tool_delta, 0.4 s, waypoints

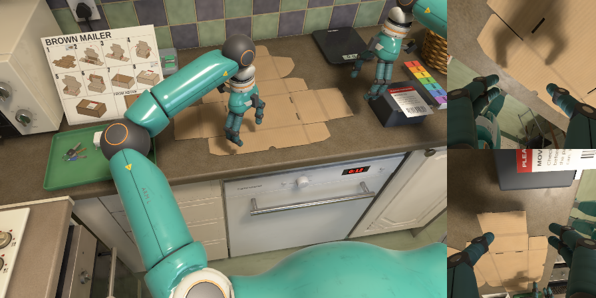R 365 560 658, -20 98 -9, 15 -6 -99, 87, tips 0 -53 147, 12 51 147, -12 51 147. L 34 601 534, 9 99 -6, 68 -1 74, 75, tips 0 49 146, 12 -43 147, -12 -43 147. Base. Camera 1617, -4 79 62, 100 5 0

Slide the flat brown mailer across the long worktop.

R459429555501500500509t500496499i500505500m500505500 L576501486497496465486t500494500i500503500m500503500 B500500500
